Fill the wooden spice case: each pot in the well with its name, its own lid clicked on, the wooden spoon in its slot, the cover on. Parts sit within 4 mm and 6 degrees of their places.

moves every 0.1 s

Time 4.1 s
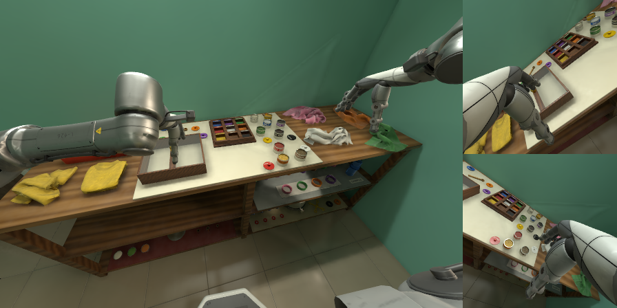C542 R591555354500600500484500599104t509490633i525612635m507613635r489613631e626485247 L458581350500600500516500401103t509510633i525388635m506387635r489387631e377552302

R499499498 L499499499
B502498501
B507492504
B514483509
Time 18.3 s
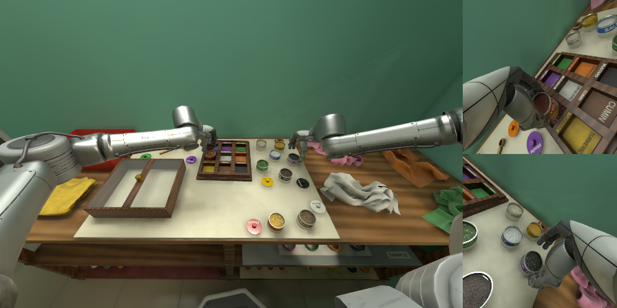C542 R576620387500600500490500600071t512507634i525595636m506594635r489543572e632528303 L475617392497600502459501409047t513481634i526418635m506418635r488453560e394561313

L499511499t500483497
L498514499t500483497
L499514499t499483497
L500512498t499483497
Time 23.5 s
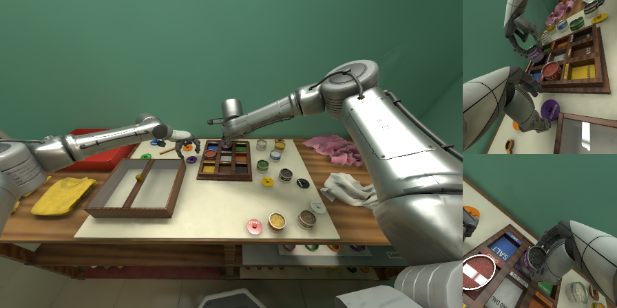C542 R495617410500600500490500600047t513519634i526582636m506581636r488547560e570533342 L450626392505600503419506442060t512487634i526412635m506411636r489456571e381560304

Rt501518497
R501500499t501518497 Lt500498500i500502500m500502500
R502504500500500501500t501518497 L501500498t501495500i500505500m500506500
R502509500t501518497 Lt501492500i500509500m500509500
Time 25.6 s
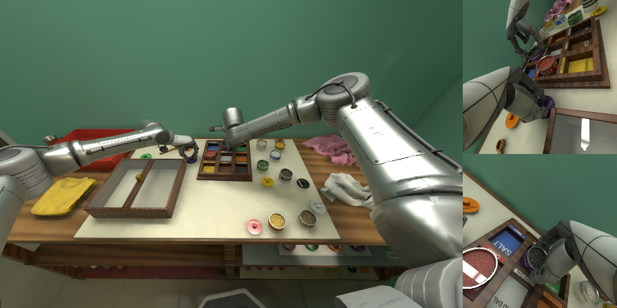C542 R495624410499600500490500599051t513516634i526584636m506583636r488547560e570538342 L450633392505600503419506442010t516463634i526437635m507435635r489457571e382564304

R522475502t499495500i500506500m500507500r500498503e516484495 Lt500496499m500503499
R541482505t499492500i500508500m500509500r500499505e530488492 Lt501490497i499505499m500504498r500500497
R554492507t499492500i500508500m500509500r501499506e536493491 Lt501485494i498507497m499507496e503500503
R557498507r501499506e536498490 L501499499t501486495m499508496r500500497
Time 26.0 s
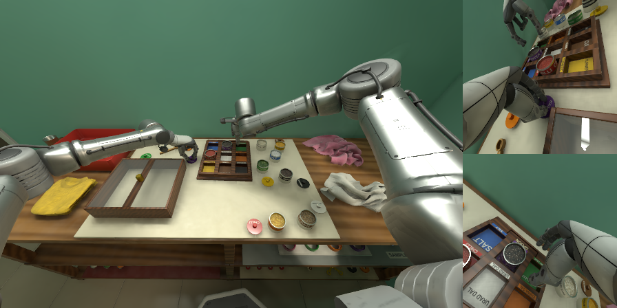C542 R510616413499600500490499600067t512509634i526593636m506593636r489546565e582532339 L450633393505600503419506442006t517461633i525438635m507437635r489456569e382563304

R557502507r500499505e534500489 L501491499t501485495i499507497r500500497
R556502506r500498504 L502479499t501486495m500508497r500500497
R551502505r500499503 L507464501t501486496r500500497
R544503504500500499500 L516457504t500487496r500499497
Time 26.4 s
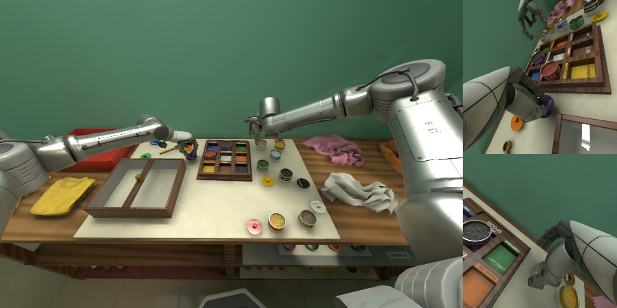C542 R532618415499600500490500599072t511507634i526595636m506595636r489543571e597531333 L451625393505600503419506442005t517460633i526439635m506437635r489456565e382559304

R532505504 L530462511t500487496r500499497e522482518
R521507503 L542474516t500487495r500499497e533489523
R510505501 L549486519t500487495e542495527
L551494519t500487495r500499498
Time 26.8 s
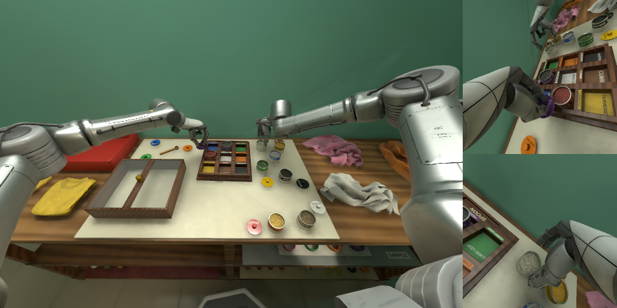C542 R542621417500600500490500599072t511507634i526595636m506595636r489544571e601533331 L467614399505600503419506442005t517460633i526439635m506437635r489455562e393554312

L551498518t500487495
R499498498 L549498518t500487495r500498499
L542500515t500487496
L535501513t500487496
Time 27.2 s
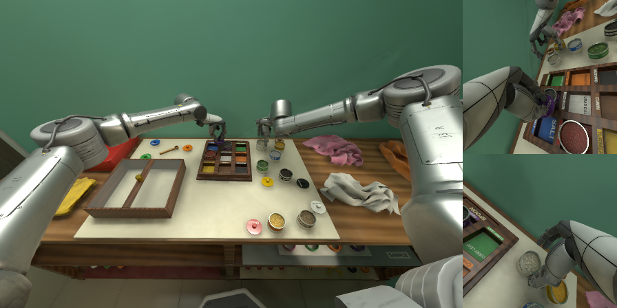C542 R542621417500600500490500599072t511507634i526595636m506595636r489544571e601533331 L487614407505600502419505442005t517460633i526439635m506437635r489453560e412555321

L524504509t500487496e532504509
L516505505t500486495
L507503501t500486495
Lt499487495
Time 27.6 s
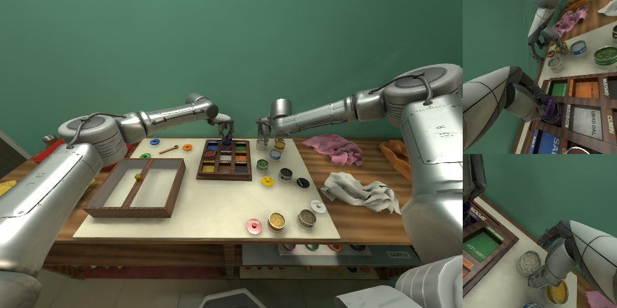C542 R542620417500600500490500599072t511507634i526595636m506595636r489544571e601532331 L494615410504600503419505442005t517460634i526439634m506437635r489453560e421555323

Lt499487495
Lt499487495
L499499499t499487495
Lt499487495
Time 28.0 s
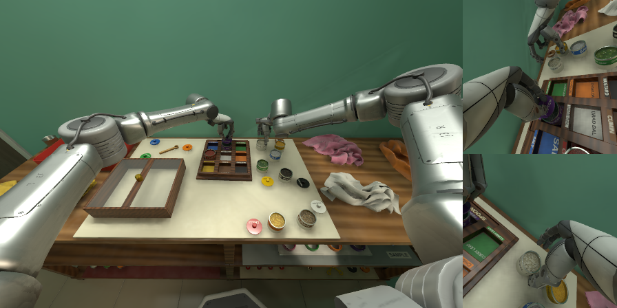C542 R542620417500600500490500599072t511507634i526595636m506595636r489544571e601532331 L495615410505600503419506442005t517460633i526439634m506437635r489453560e421555323

Lt499487495
R498498499 Lt499487496
Lt499487496
Lt499487496
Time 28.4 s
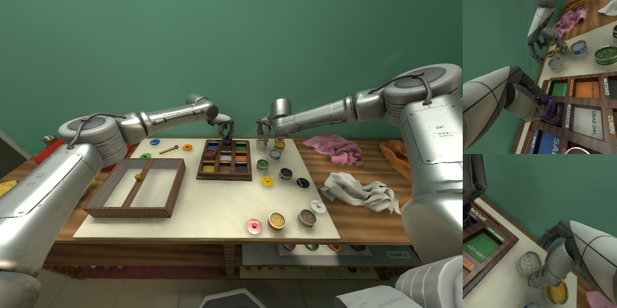C542 R542620417500600500490500599072t511507634i526595636m506595636r489544571e601532331 L494615410505600503419506442005t517460634i526439634m506437635r489453560e421555323

R499499498 Lt499486495
Lt499486495
L499500498t499486495
L499504497t498487495
L499507497t498487495
L499508498t498487495
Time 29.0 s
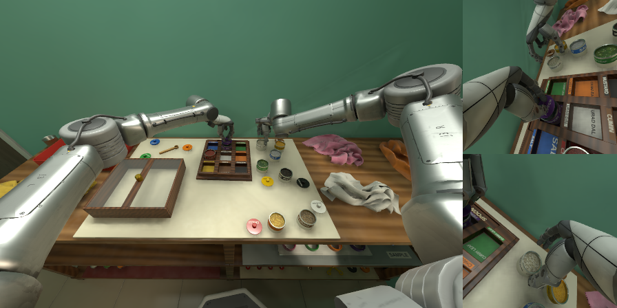C542 R542620417500600500490500599072t511507634i526595636m506595636r489544571e601532331 L494616410505600503419506442005t517460633i526439634m506437635r489453560e420557323

L499507498t498487495
L500507498t498487495
L500507498t498487495
L499507498t498487495
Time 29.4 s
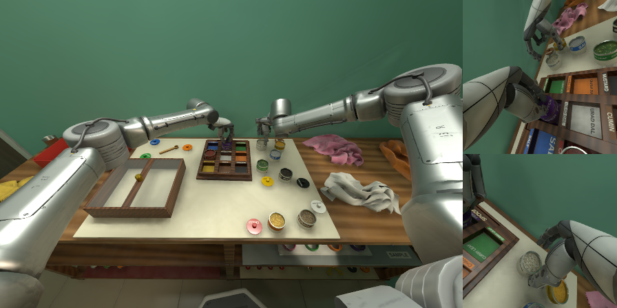C542 R542620417500600500490500599072t511507634i526595636m506595636r489544571e601532331 L494619410505600503419506442005t517460633i526439634m506438635r489453560e421558323

L499511498t498487495m500507497
L499514499t498487496
L499515499t501486496
Lt501486496
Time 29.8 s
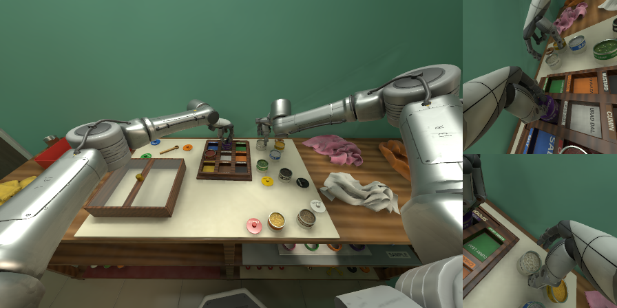C542 R542619418500600500490500599072t511507634i526595636m506595636r489544571e601533333 L494620411505600504419506442005t517459633i526439634m507437635r489453560e422560324

Lt501486496
Lt501486496
Lt501486496
R500505501t500502500i499498500m500497500 L500511498t500493498i499503499m500504499
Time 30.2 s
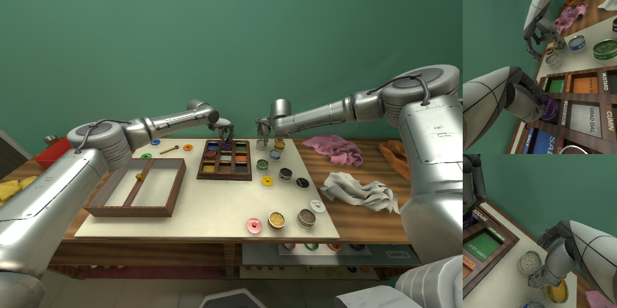C542 R542620418500600500490500599072t511507634i526595636m506595636r489544571e601533333 L494620411504600503419506442005t517459633i526439634m507437635r489453560e422559325

R500515501t501506500i499494500m500493500e496508504 L500504498t500500499i500501500m500501500
R500520501t501509500i500491500m500490500e495511505 L500500499t500501500i500499500m500499500
R500517499t502511500i500489500m500489500 L499499498t500501500
R500509498t502510500i500494500m500495500 L497493496t500501500i500498500m500499500
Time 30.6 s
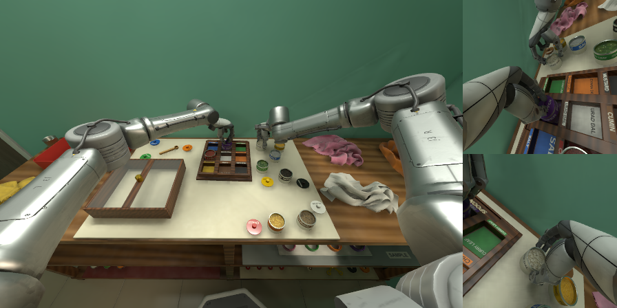C542 R542628417500600500490500599051t513517634i526584636m506583636r489544571e600537332 L494620410504600503419505442008t517461633i526437635m507435635r489453560e421559323

R499504498t500503500i500495500m500495500 L495483495501499500500m500499500
Ri500498499m500498499 L485476491500497500500t499505500i500494500m500495500
R499500498t500507499i500495499m500495498r500500498 L469477482500495500500t498510501i500490500m500491500r500502505e464483492
Rt501515498i499492499m500492498r500500497 L457482475499494500500t498513501i500488501m500489500
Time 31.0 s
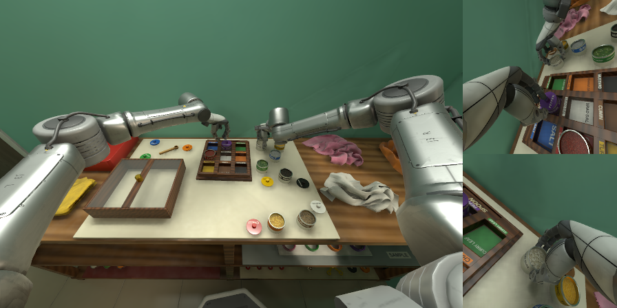C542 R542628417500600500490500599048t513518634i526582635m506582635r489544570e600538333 L486612405504600504422505438023t516468633i526429635m507429635r489454563e411553321

R499499498t501517497i499492499m500492498r500500497 L452485472499493501500t498513501i500488501m500488500r500501506
R499494498500501500500t501518497i499490499m500490498r500500497 L451486472499492501500t498511500i500489500m500490500r500501506
R500486498500502500500t501518497r500500497 L451487473499492501500m500493500
R494476496500505500500t501517497r500500497 L451488473498492501500t499504500r500501504e459487473
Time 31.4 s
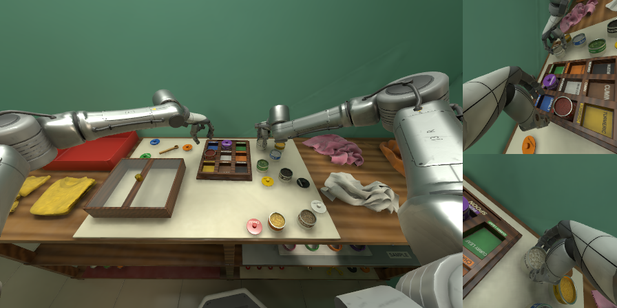C542 R542625417500600500492500600047t513518634i526582636m506581635r489544566e601536332 L466606394502600504429504429047t513481634i526417635m507417635r489456570e390547311

R485469491500511500500t501518497r500500497e489482503 L451488472498492501500r500501502
R475469486500515500500t501518497r500501497e482481506 L451487472498491500500
R468475483500517499500t501518497r500501497e475485509 L451487472498491500500
R466484481500517499500t501518497r500501497e471493511 L451490473498492501500
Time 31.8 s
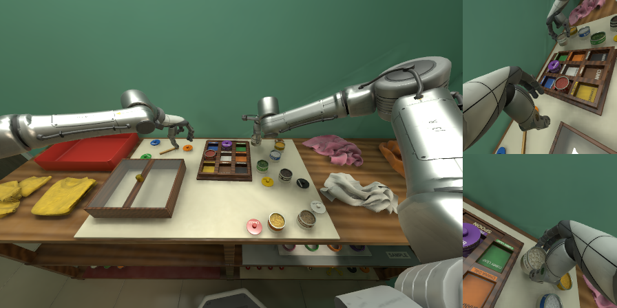C542 R531615411500600500514500599047t513518634i526581636m506581635r489545562e596530334 L446602383501600502439502421049t513482634i526416635m507416635r489457571e374542298

R465488481500518499500t501518497r500501498e467495512 L452489474498493501500
R466490481500518500500t501518497e463494512 L455489475499493501500
R466491480500518500500t501518497r500502499 L459491477499494501500
R465491480500517500500t501518497 L467495481499495501500
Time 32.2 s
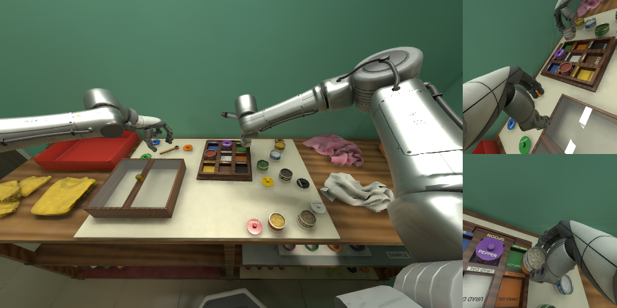C542 R517611404499600501539500592047t513518634i526581636m506581635r489546560e583526338 L428598374500600501447501415049t513482634i526416635m507416635r489457571e363537283

R465492480499517499500t501518497m500491498 L477499486499497500500
R466492481499517499500t501518497 L487501492
R466493481500517500500t501518497e456498506 L495501496
R467496481500515500500t501518497e458500504
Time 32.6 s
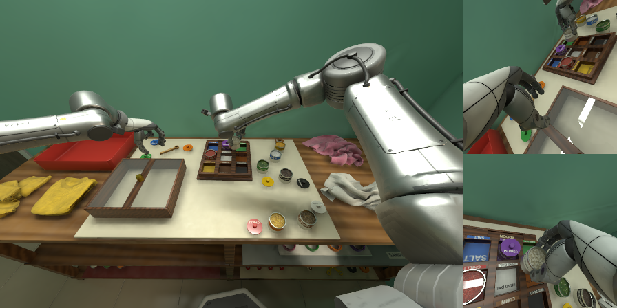C542 R503608396500600500560500580047t513518634i526581636m506581635r489547560e567525341 L423599371501600501448501415049t513482634i526416635m507416635r489457571e359537277

R470499483500513500500t501518497e462503503
R478503486500510500500t501518497
R486506491500506500500t501518497
R494507495t501518497
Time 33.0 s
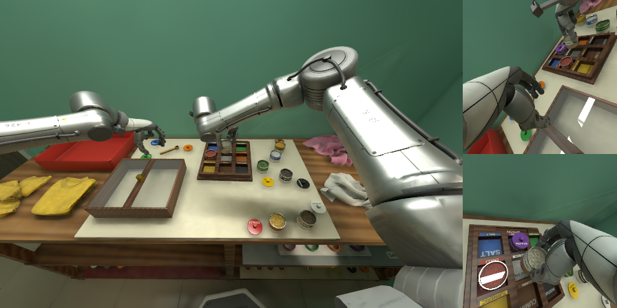C542 R494610391500600500570500572047t513518634i526581636m506581635r489547560e555527342 L423599371500600500448501415049t513482634i526416635m507416635r489457571e359537277

R499503498499501500500t501518497
Rt501518497
R501499499500500500500t501518497
Rt501518497
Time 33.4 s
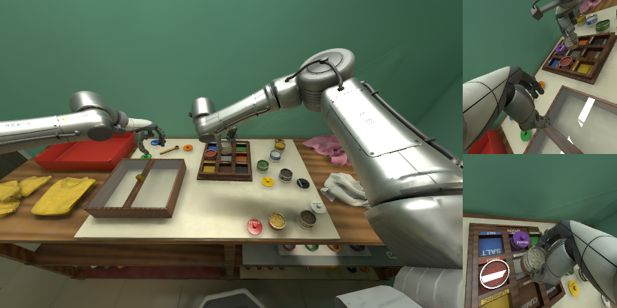C542 R494611391500600500570500571047t513518634i526581636m506581635r489547560e554528342 L423599371500600500448501415049t513482634i526416635m507416635r489457571e359537277

R502502499t501518497
R503507500501500500500t501518497
R503512500t501518497
R502515499t501518497
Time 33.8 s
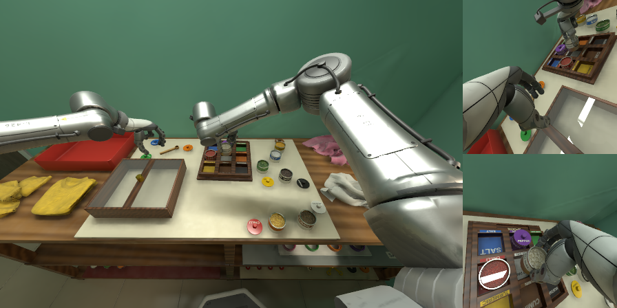C542 R495615392500600500570499572047t513518634i526581636m506581635r489547560e554530342 L423599371500600500448501415049t513482634i526416635m507416635r489457571e359537277

R501514499t501518497
R501513499t501518497
R501512499t501518497
R501513499t501518497
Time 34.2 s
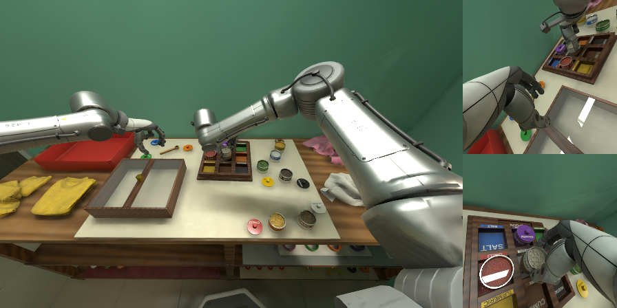C542 R495621392500600501570499571047t513518634i526581636m506581635r489547560e553534343 L423599371500600500448501415049t513482634i526416635m507416635r489457571e359537277

R501513499t501518497e496510501
R501512499t501518497e495509501
R501508499501500501500t501518497e496507501
R502506499t501518497
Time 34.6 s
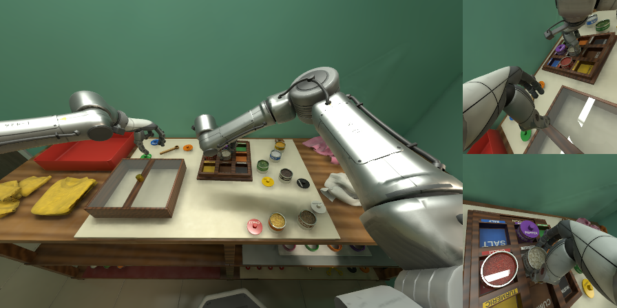C542 R494625391500600501570499571047t513518634i526581636m506581635r489547560e553536343 L423599371500600500448501415049t513482634i526416635m507416635r489457571e359537277

R502503499t501518497
Rt501518497
Rt501518497
Rt501518497
Rt501518497
Rt500509499i499495499m500496499 Lt499503500i500496500m500497500
Rt500499500i500499500m500499500 Lt499507500i500493500m500493500
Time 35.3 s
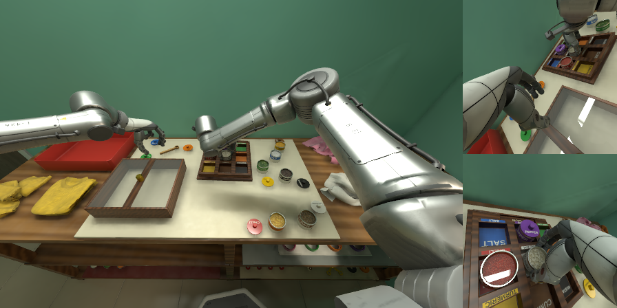C542 R495626392500600501570499571047t513518634i526581636m506581635r489547560e553537343 L423599371500600500448501415050t513483634i526416635m507415635r489457571e359537277

R501499499i500501500m500501500 Lt498510500i500490500m500490500
hold
R501492499t500500499i500501500m500501500
R502480499500499500500t500499500i500501500m500501500
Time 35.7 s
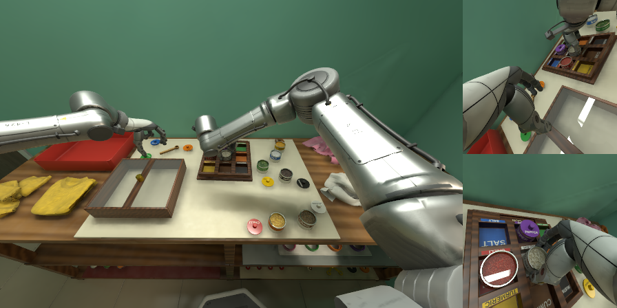C542 R495625391500600501570499571051t513516634i526583636m506582636r489547560e553536343 L423599371500600500448501415070t512492634i526406635m507406635r489457571e359537277

R513474494500495500500t499496500i500505500m500506500r500500501 L508500499
R530479485500490500500t499495500i500506500m500506500r500498505 L520502500500499500500
R546488481500486499500t500498500r500499505e552481493 L536504501
R554496480500484499500r500499506e560484489 L550507502500499501500
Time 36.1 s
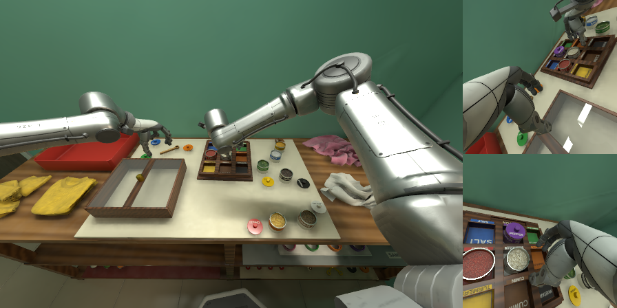C542 R505617387500600502560498580060t512512634i526588636m506588636r489546564e568528341 L431600371501600500449500414070t512492634i526406635m507406635r489457571e362538281

R556501482500483500500r500499505e562493486 L556508502500498501500
R555503483500482500500i499500500r500498505e562498482 L558509502
R554502483500482499500e563498477 L558509502500499500500
R553502482500481500500r500499502e563499471 L558509501501498500500
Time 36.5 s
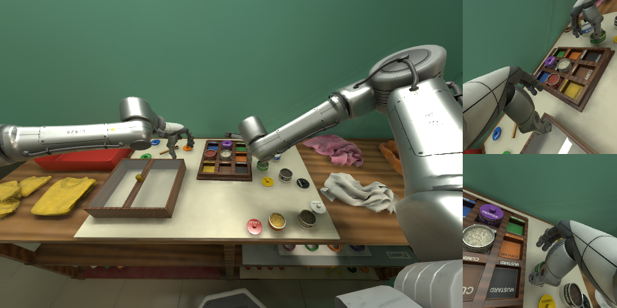C542 R527618380501600503538497593060t512512634i525589636m506588636r489544570e594525333 L454604373500600499451499413070t512492634i526406635m507406635r489457571e372544295

R552502481500481500500e562501466 L557508501
R551502480501481500500e559502461 L557508502500498500500
R549501477501482500500 L557509502
R547502472500482500500 L556509502501498499500
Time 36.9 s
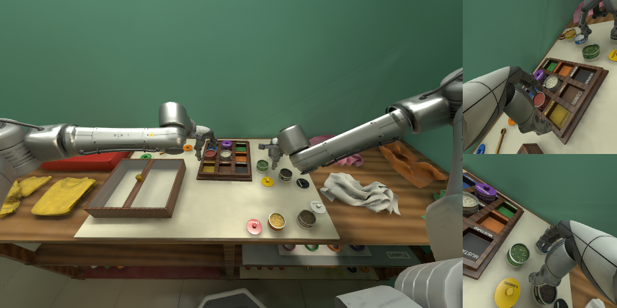C542 R548619372500600504511496599060t512513634i525589636m506588636r489543571e619526317 L477608374499600499453499412070t512492634i526406635m507406635r489457571e387549309

R545502467500482500500 L556509502501498499500
R542502463501482500500 L556509501
R538501459501483500500 L556509501501499500500e550509522
R535502456500484500500 L555508502501498500500
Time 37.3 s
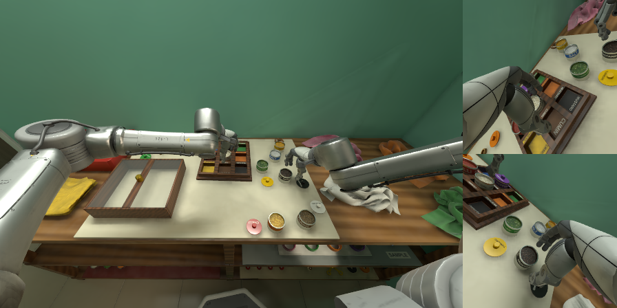C542 R566619357499600505484494599060t512513634i525589636m506588636r489543571e639527292 L501612375500600500455499411070t512492634i526406635m507406635r489457571e406555319

R531502454500485501500 L555508502
R529504452500486501500 L555509501500498499500
R525506453500488500500 L552509501e553509509
R522508457499490500500 L548509502501498500500e550508505
